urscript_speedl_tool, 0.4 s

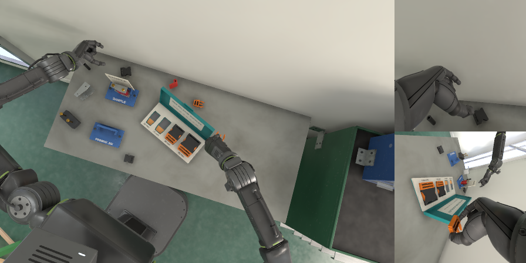R 90 899 103, 24 83 51, -91 1 42, 21, tips 13 15 104, 13 59 105, 5 38 52, -8 35 47, -18 35 43. L -334 912 426, 58 81 9, 15 0 -99, 37, tips 13 -5 105, 12 -73 106, 5 -37 63, -8 -34 55, -18 -33 50. Base. Camera 1911, 2 99 15, 100 -2 0

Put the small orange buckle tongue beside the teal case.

speedl(in_tool([0.113, 0.146, -0.028, -0.40, 0.01, -0.61]), a=5) # right
rq_move(239) # right
set_thumb([0.000, 0.000, 0.000]) # right
set_index([0.000, 0.000, 0.000]) # right
set_middle([0.000, 0.000, 0.000]) # right
set_ring([0.000, 0.000, 0.000]) # right
set_little([0.000, 0.000, 0.000]) # right
speedl(in_tool([0.000, 0.000, 0.000, 0.00, 0.00, 0.00]), a=5) # left
rq_move(137) # left
set_thumb([0.000, 0.000, 0.000]) # left
set_index([0.000, 0.000, 0.000]) # left
set_middle([0.000, 0.000, 0.000]) # left
set_ring([0.000, 0.000, 0.000]) # left
set_little([0.000, 0.000, 0.000]) # left
set_base([0.000, 0.000, 0.000])
